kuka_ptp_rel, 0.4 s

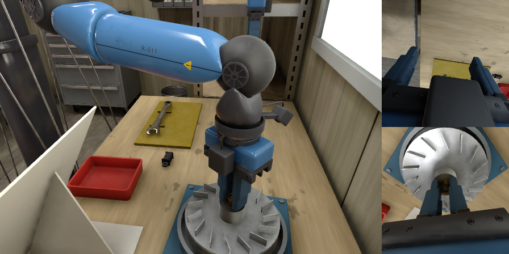R joints 18 29 56 0 -85 112, 576 -376 104, 0 0 -100, 77 -64 0, 18. L joints -5 33 77 0 -109 5, 617 165 254, 0 0 -100, 0 -100 0, 94. Torso joints 830. Base. Camera 562 -695 424, -15 85 -50, 99 16 -2

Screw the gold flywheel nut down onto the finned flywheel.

R: PTP_REL {A1 0.03, A2 -0.21, A3 0.33, A4 0.01, A5 -0.09, A6 0.00}
R: GRIP(28.0)
